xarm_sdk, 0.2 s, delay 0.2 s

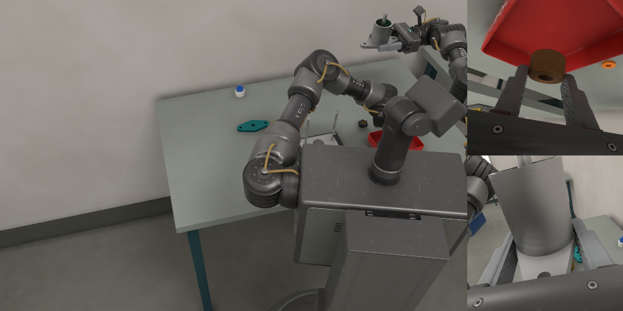R 681 -61 356, -34 94 0, 94 34 0, 58. L 559 -178 78, 49 -41 -77, 64 77 0, 38. Base. Camera -578 223 1172, 66 11 -74, 12 -99 -4
right.set_servo_cartesian([680.6, -61.2, 355.8, -1.4, -89.9, -68.4])
right.set_gripper_position(447)
left.set_servo_cartesian([559.1, -178.1, 77.6, 179.9, 39.9, 140.0])
left.set_gripper_position(293)
base.move(0.0, 0.0, 0.0)

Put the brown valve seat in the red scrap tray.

right.set_servo_cartesian([679.4, -61.1, 357.9, 15.4, -89.7, -85.2])
right.set_gripper_position(376)
left.set_servo_cartesian([558.0, -178.4, 41.5, 179.8, 39.9, 140.1])
left.set_gripper_position(223)
